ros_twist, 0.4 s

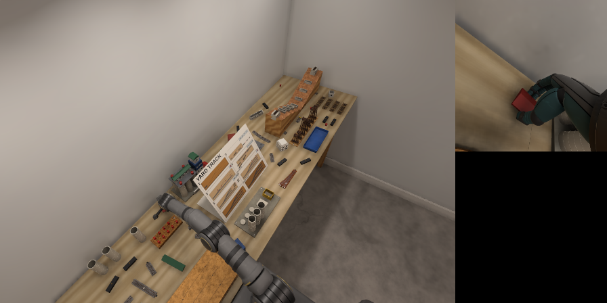R 721 -62 12, -1 0 -100, 97 -25 -1, 36, tips 13 14 104, 18 62 105, 3 63 105. Base. Camera 51 140 1091, 44 -48 -76, -80 -60 -8

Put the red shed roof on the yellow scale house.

twist: {linear: {x: 0.000, y: 0.000, z: 0.073}, angular: {x: 0.00, y: 0.00, z: 0.00}}
gripper: {position: 0.021}
thumb: {thumb_x: 0.000, thumb_y: 0.000, thumb_z: 0.000}
index: {index_x: 0.000, index_y: 0.000, index_z: 0.000}
middle: {middle_x: 0.000, middle_y: 0.000, middle_z: 0.000}
cmd_vel: {linear: {x: 0.000, y: 0.000}, angular: {z: 0.000}}
